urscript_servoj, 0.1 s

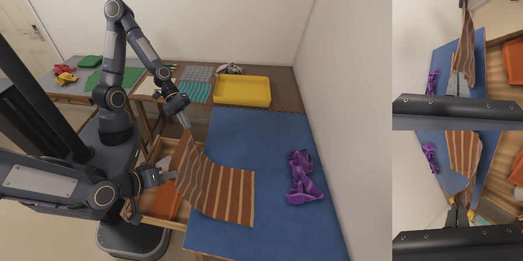R joints -1 7 -7 139 95 26 -21, 406 -112 1064, 57 60 -56, -73 6 -68, 2. L joints 65 20 70 133 36 8 -151, 418 106 1071, 51 -62 -59, -73 5 -69, 2. Torso joints 572. Base. Camera 550 -405 1589, -13 68 -72, 99 14 -5
servoj([-0.0253, 0.1299, -0.1221, 2.4185, 1.6606, 0.4550, -0.3679]) # right
rq_move(251) # right
servoj([1.1280, 0.3470, 1.2156, 2.3278, 0.6297, 0.1469, -2.6335]) # left
rq_move(251) # left
set_torso([0.572])
set_base([0.000, 0.000, 0.0000])

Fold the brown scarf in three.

servoj([-0.0354, 0.1526, -0.1160, 2.3452, 1.5429, 0.4387, -0.2124]) # right
rq_move(255) # right
servoj([0.9736, 0.3259, 1.0630, 2.2475, 0.5773, 0.2067, -2.5466]) # left
rq_move(246) # left
